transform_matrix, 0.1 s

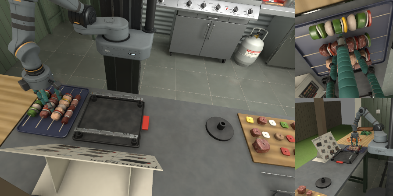R 442 -231 840, 0 0 -100, -87 -49 0, 67. Base. Camera 924 232 1499, -68 -1 -73, -12 99 9
matrix: 0.488 -0.873 0.002 0.442 -0.873 -0.488 -0.002 -0.231 0.003 0.000 -1.000 0.840; gripper: 0.067
base: 0.000 0.000 0.000

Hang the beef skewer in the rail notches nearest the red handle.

matrix: 0.487 -0.873 0.004 0.442 -0.873 -0.487 -0.002 -0.231 0.004 -0.002 -1.000 0.834
